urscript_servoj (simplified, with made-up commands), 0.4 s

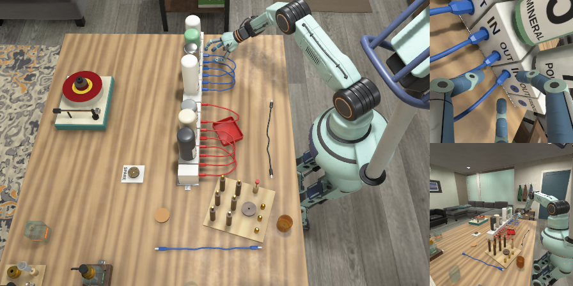R joints 57 65 74 -91 -46 110, 487 -509 62, 77 2 -64, 35 -85 40, 55, tips 0 -38 146, 30 17 147, -30 18 147. Torso joints 285. Base. Camera 462 810 1469, 1 -50 -87, -100 0 0
servoj([0.9962, 1.1272, 1.2921, -1.5967, -0.8039, 1.9176])
rq_move(156)
set_thumb([0.000, -0.038, 0.146])
set_index([0.030, 0.017, 0.147])
set_middle([-0.030, 0.018, 0.147])
set_torso([0.285])
set_base([0.000, 0.000, 0.0000])

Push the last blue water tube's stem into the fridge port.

servoj([1.0335, 0.9172, 1.5075, -1.6282, -0.8228, 1.9156])
rq_move(162)
set_thumb([0.000, -0.035, 0.147])
set_middle([-0.030, 0.017, 0.146])
set_base([0.000, 0.000, 0.0003])
